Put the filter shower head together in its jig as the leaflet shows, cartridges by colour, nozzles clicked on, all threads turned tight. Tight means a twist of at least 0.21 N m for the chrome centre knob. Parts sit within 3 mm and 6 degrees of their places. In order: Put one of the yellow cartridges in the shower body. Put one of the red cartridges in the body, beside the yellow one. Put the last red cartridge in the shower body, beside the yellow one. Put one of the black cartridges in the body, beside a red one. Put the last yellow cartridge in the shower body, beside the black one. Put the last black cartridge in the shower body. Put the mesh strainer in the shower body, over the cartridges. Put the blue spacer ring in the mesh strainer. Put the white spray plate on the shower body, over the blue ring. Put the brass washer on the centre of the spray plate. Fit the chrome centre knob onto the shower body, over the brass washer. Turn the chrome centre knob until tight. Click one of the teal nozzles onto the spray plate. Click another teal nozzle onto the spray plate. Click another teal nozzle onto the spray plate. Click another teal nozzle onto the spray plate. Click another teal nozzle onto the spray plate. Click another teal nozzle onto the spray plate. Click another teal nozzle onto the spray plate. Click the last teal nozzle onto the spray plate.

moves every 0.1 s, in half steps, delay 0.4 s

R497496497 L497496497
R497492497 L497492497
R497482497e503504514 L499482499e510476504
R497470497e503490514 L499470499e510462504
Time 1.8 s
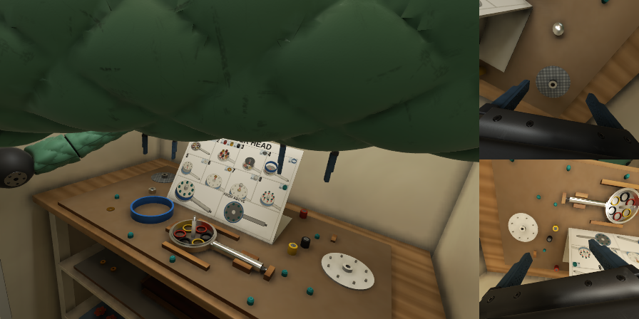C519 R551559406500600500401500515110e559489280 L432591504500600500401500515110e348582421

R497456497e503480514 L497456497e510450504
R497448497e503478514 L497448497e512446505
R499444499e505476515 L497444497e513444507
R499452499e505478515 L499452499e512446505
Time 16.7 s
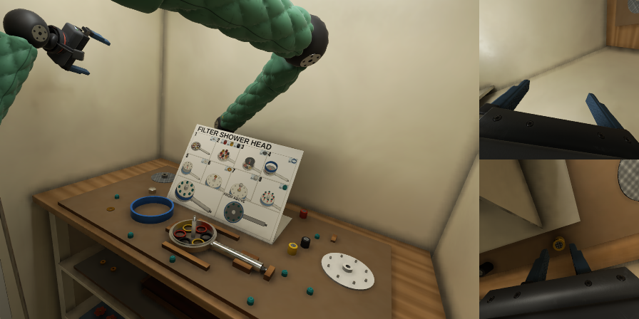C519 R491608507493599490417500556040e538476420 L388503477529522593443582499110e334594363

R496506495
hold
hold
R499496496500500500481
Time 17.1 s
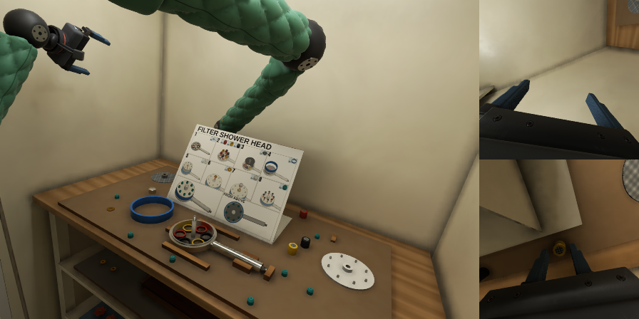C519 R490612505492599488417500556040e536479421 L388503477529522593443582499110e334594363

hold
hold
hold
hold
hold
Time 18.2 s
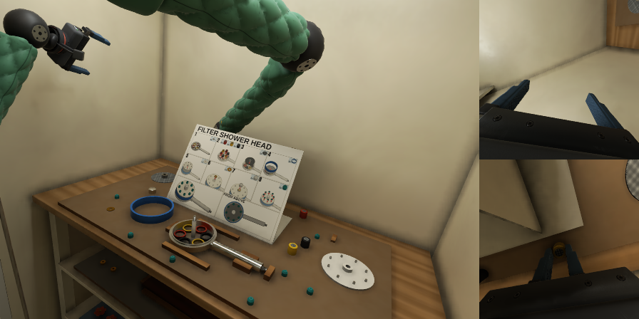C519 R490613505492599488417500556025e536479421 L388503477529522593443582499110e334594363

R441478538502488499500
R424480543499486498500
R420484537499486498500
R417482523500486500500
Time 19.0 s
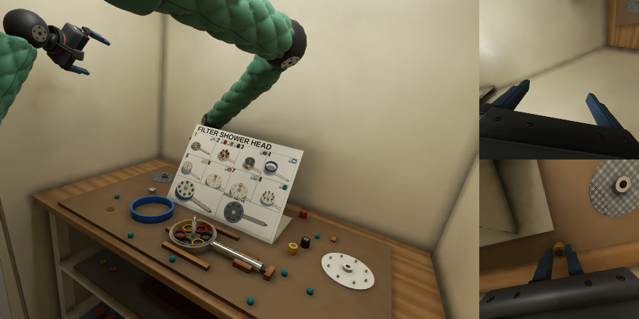C519 R473607516494599488412501547025e524478432 L387503477529522593443582499110e334594363

R409466421500468500500
R415466406498468501500e490478507
R423466400498472501500e490478507 Le502498509
R433466390500470500500
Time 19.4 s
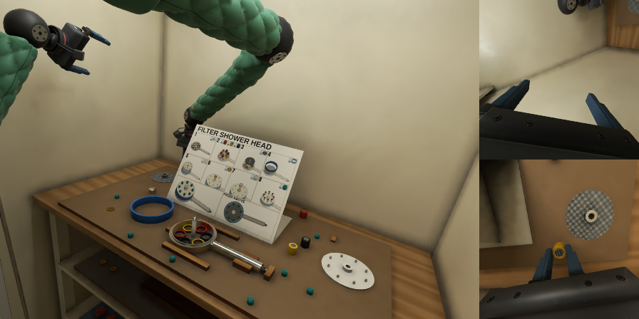C519 R454603513496599487405500532025e519474436 L388503477529522593443582499110e334594363

R450474382499468498500e519516485
R476474380497468500500e538516471
R504486374497468500500e544506466
R533490376498470501500e559510449 Le502500509
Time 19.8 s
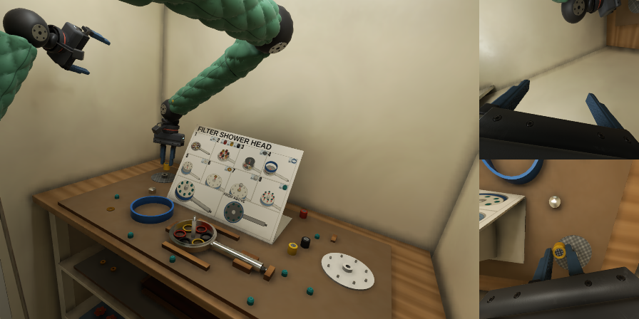C519 R437596493498599487401499510025e520467436 L388503477529522593443582499110e334594363

R557496383500474500500e579526426
R575500394500478500500e582522417
R586510401499478498500e580530408
R587506410499478498500e580530398
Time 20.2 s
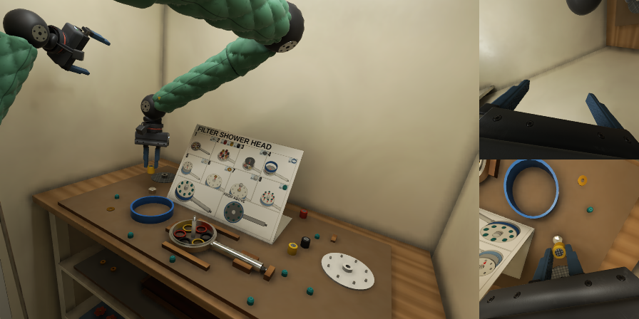C519 R434592468502599487401500487025e530469427 L388504477529522593443582499110e335595364

R590510411499480498500e575516397
R587510410500480500500e570518388
R589512409500478500500e567516380
R582522417499478498500e550514398
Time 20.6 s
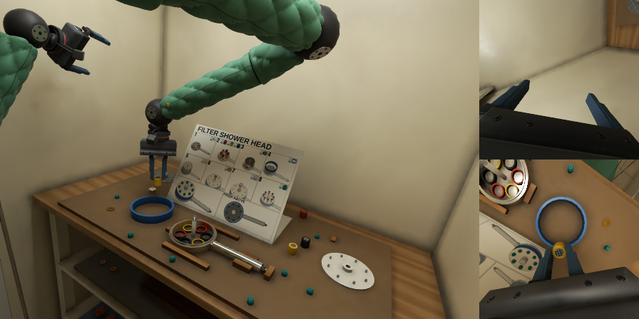C519 R451593446504599487405500470025e549474407 L388503477529522593443582499110e334594363

R569534429499482498500e534506426
R546544452
R526548472
R510538487
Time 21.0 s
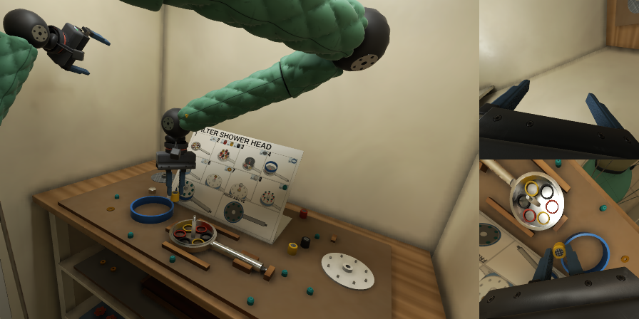C519 R470596428506599488410500455025e563476383 L388503477529522593443582499110e334594363

R502524493
R498508497
hold
hold
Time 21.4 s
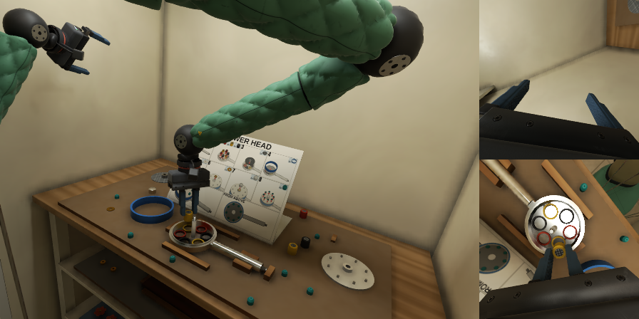C519 R479606419507599488413500450025e565479377 L388503477529522593443582499110e334594363

hold
hold
hold
hold
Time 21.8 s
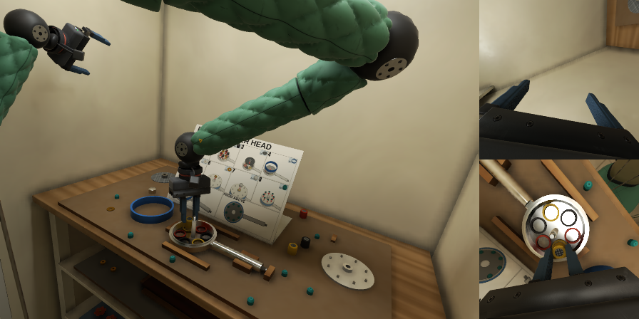C519 R479608419507599488413500450025e565479377 L388503477529522593443582499110e334594363

hold
R497504500
R498512501500498497500e496514508
R498514501e495520506
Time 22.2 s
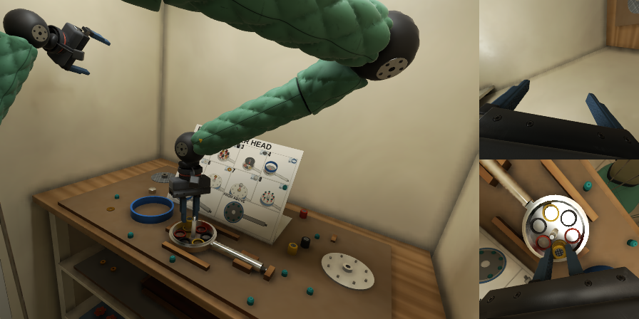C519 R479608419507599488413500450025e564479378 L388503477529522593443582499110e334594363

R499512498e498516501
R499506498e498510501
hold
hold
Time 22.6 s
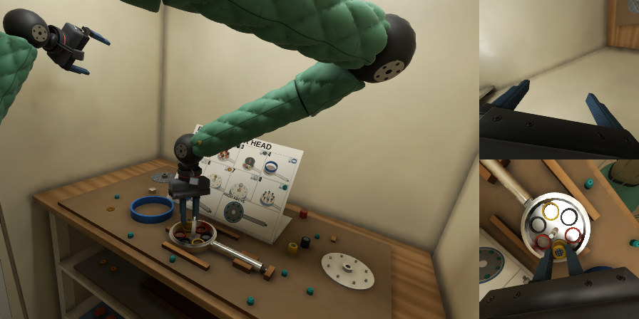C519 R479610419508599488414501450025e564482378 L388503477529522593443582499110e334594363

hold
hold
hold
R499498498502500499510
R498498497502500499505
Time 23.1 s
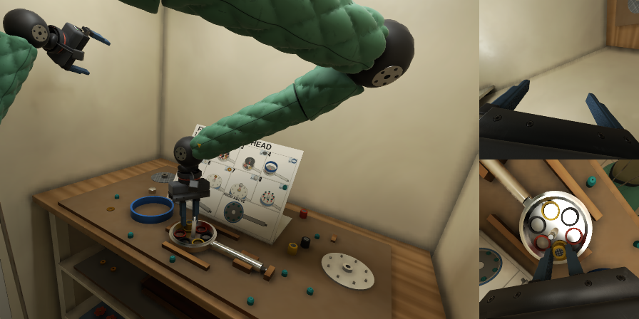C519 R479611419508599488414501450025e564483378 L388503477529522593443582499110e334594363

hold
hold
R497488500
R497474500498500501500
R498446497500502503510
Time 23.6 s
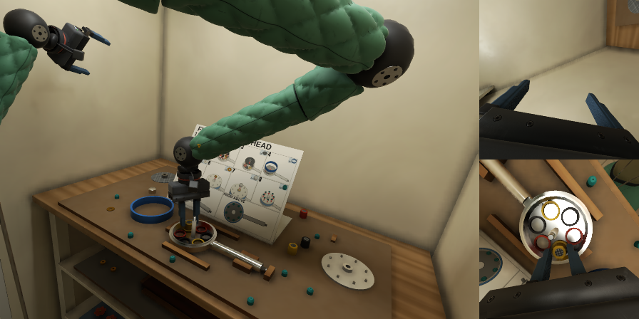C519 R479612419508599488414501450030e564483378 L388503477529522593443582499110e334594363

R499416496
R512400493500504500500
R539402488500510500500
R573422480500518500500
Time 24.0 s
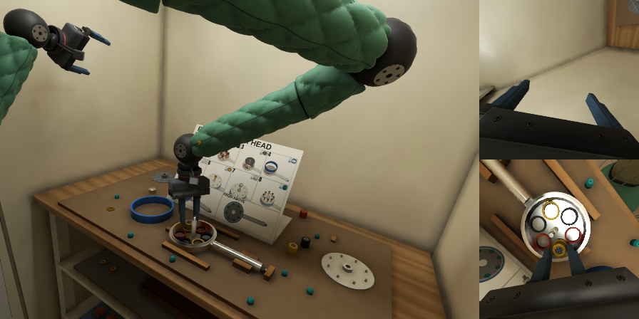C519 R479606420507599488413500450030e565481375 L388503477529522593443582499110e334594363

R602446472500526500500
R614464468500528500500
R621468467500530500500
R621466467500530500500e504486368
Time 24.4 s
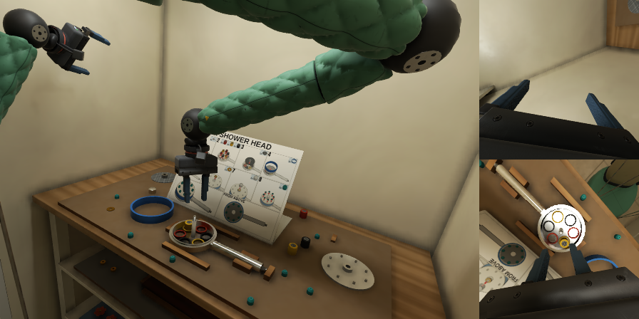C519 R490586417506599488409500458040e572474356 L388503477529522593443582499110e334594363

R618466467502530499500e497492378
R618470473502532499500e494494391
R621474477502534499500e491496409
R625480485502536499500e491496429
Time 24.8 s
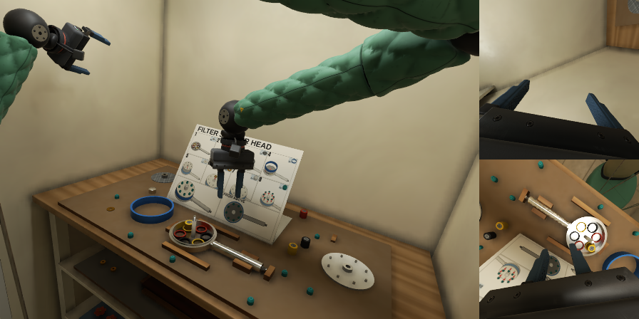C519 R512581411502599487403499477040e575469326 L388503477529522593443582499110e334594363

R622486495502536499500e492502453
R622496507500536500500e497504482
R625506522502534499500e501504512
R615518535500528497500e506504538
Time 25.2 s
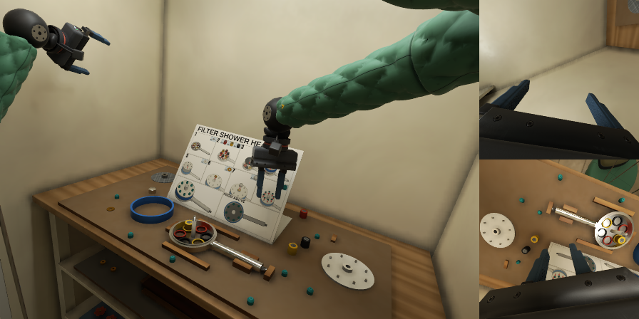C519 R538576406499599488400500501040e573468304 L387503477529522593443582499110e333594363

R609528547500524497500
R602536560502522499500
R591544569502520499500
R581552576500518497500
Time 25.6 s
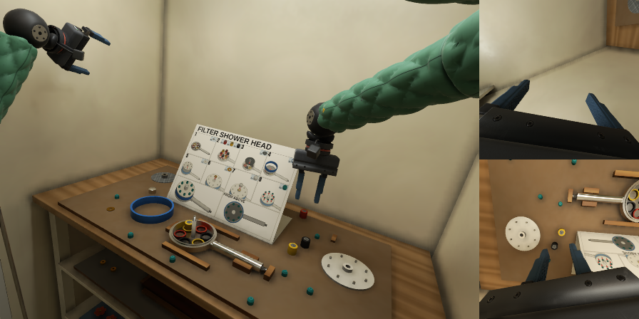C519 R567578412496599488404499527040e573468303 L388503477529522593443582499110e333594364

R573556582500518497500
R557556584502518499500
R535552582502518499500
R508546580503514498500
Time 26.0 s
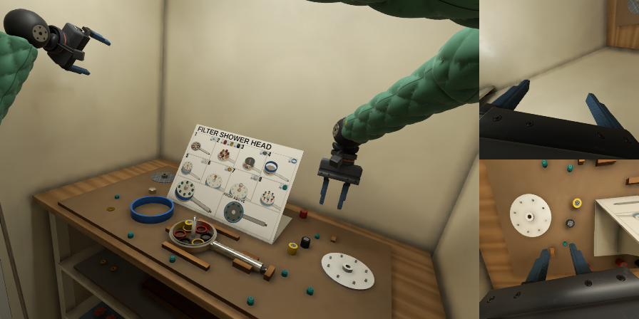C519 R585587425495599489408499540040e575469321 L388503477529522593443582499110e333594363

R483540573500510497500
R461534568500506497500e479516604
R444528561502504499500e479514594
R439522552502504499500e480514579
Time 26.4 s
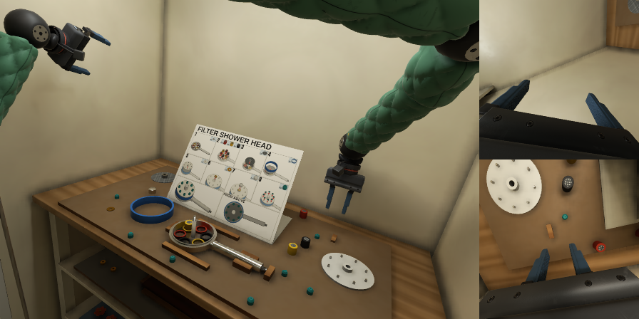C519 R594599442493599490414499551040e574471345 L388503477529522593443582499110e333594363

R442516542500504500500e480512566
R454512528500504500500
R466506518502502499500
R482502506
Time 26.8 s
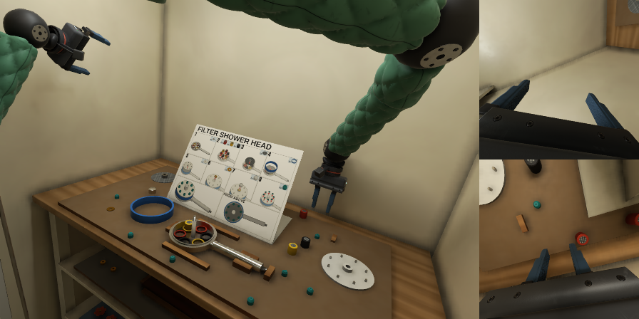C519 R585606456494599491416500555040e571473361 L388503477529522593443582499110e333594363

hold
R496496498
hold
hold
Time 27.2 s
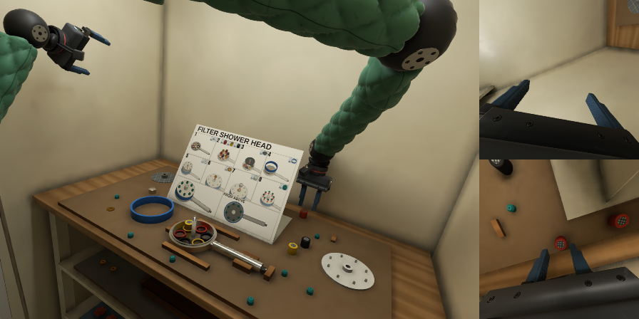C519 R578608461494599491417500556040e569474366 L388503477529522593443582499110e333594363

R495506494
R493514490
R493518490e493524518
R495514494
hold
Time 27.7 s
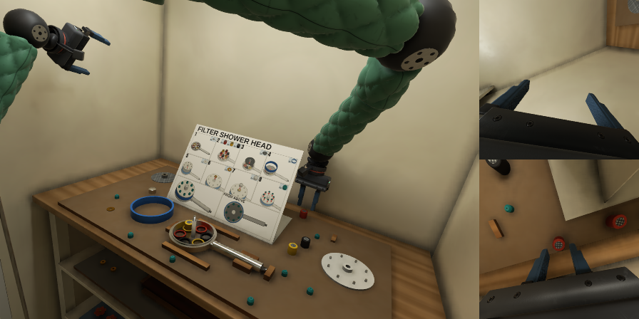C519 R577609461494599491417500556040e569474366 L388503477529522593443582499110e333594363

hold
R496496498500500500481
hold
R498496497
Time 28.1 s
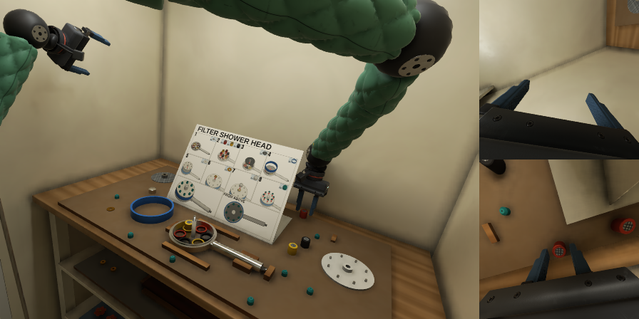C519 R577613460494599491417500556040e569477366 L388503477529522593442582499110e334594364

hold
hold
R498494497500500500495
hold
